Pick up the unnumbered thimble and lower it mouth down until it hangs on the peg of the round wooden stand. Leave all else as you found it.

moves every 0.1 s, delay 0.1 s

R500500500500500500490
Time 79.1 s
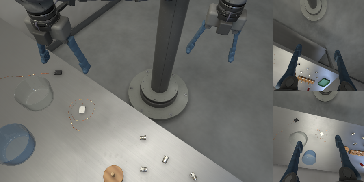C557 R449617355500600500596500473124e526567386 L565623372500600500596500473124e639572409

R505501497500503498500
R513503492501507495479
R523507485501512492500
R530510479502516489490
R536514475502518487500
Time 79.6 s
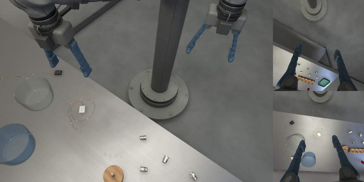C557 R456619351508600501592493461093e526563387 L565623372500600500596500473124e639572409

R538516473503519486489
R540519473504519486500
R540520473505519486490
R540523473506519486500
R540524472506519486489
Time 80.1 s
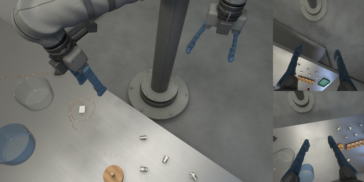C557 R473628339529596503574480436072e522559387 L565623372500600500596500473124e639572409

R540525473507518486500
R539526473507518486489
R537526475508518487500
R536527475509518487490
R534527476510517487500
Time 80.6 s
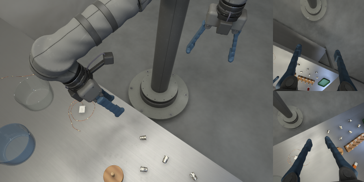C557 R491639328548587504549477416040e514561384 L565623372500600500596500473124e639572409

R532527478511517486500
R529527480511517486500
R527526481512516487500
R525525483512515487500
R522523485513515487500e473534496
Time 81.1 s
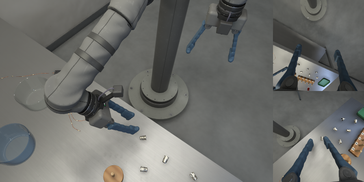C557 R504651319566575505523487403040e503572381 L565623372500600500596500473124e639572409

R517520488512514488500e477535498
R512517492511511489500e481533500
R507511495508508493500e487524500
R503506498504504496500
hold
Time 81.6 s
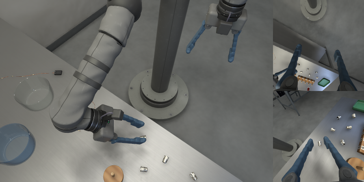C557 R509657315576565505507500400040e495584381 L565623372500600500596500473124e639572409

hold
hold
hold
R500502500500500500486
R504510500
R507519500e505517501
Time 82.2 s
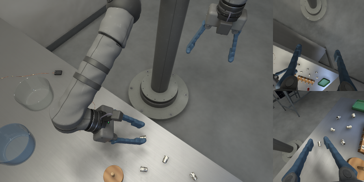C557 R509658315576564505507500400040e495585381 L565623372500600500596500473124e639572409

R508523500
R505522500
R502518500
R500513501
R500507500
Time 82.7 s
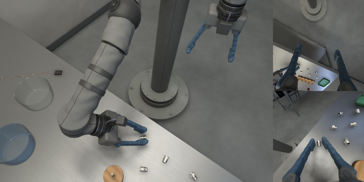C557 R511667315576564505507500400026e494593382 L565623372500600500596500473124e639572409

hold
hold
R500500500500500500487
hold
hold
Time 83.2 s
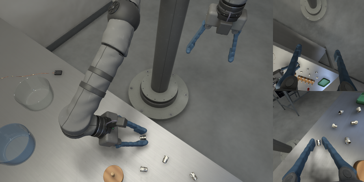C557 R511668316576564505507500400023e494593382 L565623372500600500596500473124e639572409

hold
R500500500500500500497
hold
hold
R500490499497498502496
R499480498494496503509
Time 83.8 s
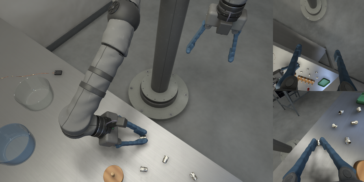C557 R511668316576564505507500400014e495593382 L565623372500600500596500473124e639572409

R498474497490492506500
R496476497487489509500
R496479496485486510500
R495481494485485510500
R494483492485485510500
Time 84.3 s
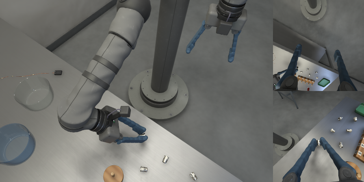C557 R510658314569573503522484404014e504582381 L566623372500600500596500473124e639572409

R492486492484486510500
R492487491484486511500
R492488489484486511500
R491490488484486511500
R490491488484486510500
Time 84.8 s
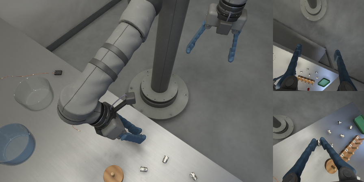C557 R507652310556583498546468417014e512579382 L565623372500600500596500473124e639572409

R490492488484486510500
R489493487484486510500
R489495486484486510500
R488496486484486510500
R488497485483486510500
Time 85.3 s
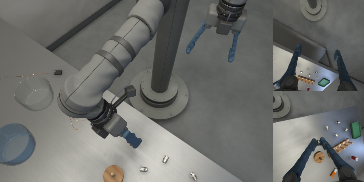C557 R502648304544589488567458439014e517580383 L565623372500600500596500473124e639572409

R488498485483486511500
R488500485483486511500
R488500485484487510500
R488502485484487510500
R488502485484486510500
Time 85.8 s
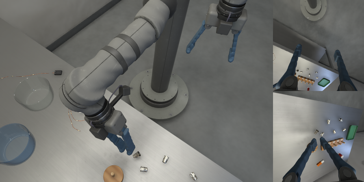C557 R497648298534590474584458466013e521585384 L565623372500600500596500473124e639572409

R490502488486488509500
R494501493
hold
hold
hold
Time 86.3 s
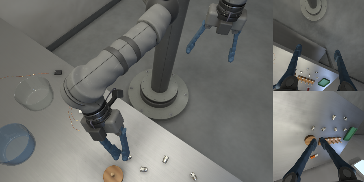C557 R494648294530589465591462483013e523588385 L565623372500600500596500473124e639572409

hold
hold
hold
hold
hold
